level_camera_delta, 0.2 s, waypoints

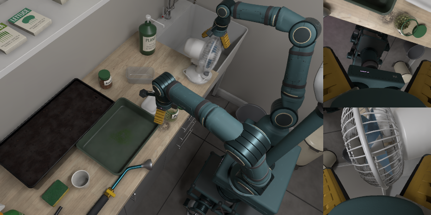R 332 867 967, 0 100 0, -82 0 57, 87. L 73 871 551, 8 99 10, 38 -13 92, 87. Camera 1145, 6 84 54, 100 -7 0

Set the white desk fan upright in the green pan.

R505486509494499503499 L538507548511478488501
